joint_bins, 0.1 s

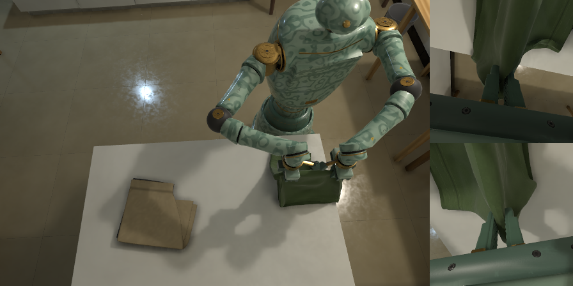R joints 94 54 -82 107 124 -114 13, 494 -266 162, 1 0 -100, 98 -22 1, 13. L joints 111 -11 -108 57 137 -95 -9, 536 -89 164, 1 1 -100, -98 21 0, 9. Torso joints 258. Base. Camera 823 -590 1246, -44 7 -89, 24 97 -4

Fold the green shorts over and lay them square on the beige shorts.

136 128 127 127 137 122 131 15 133 126 131 124 134 121 130 12 128 128 128 128
